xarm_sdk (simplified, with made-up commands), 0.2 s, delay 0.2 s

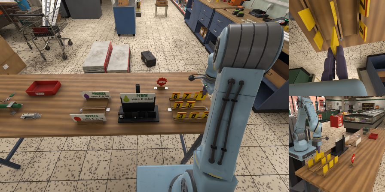R 506 -164 1029, 0 0 -100, 100 -1 0, 4. Camera 20 183 1519, 69 -2 -73, -2 -100 0
arm.set_servo_cartesian([506.0, -164.4, 1029.1, 179.7, 0.0, 89.2])
arm.set_gripper_position(43)

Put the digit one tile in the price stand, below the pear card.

arm.set_servo_cartesian([484.0, -66.2, 1047.4, 180.0, 0.0, 89.3])
arm.set_gripper_position(0)
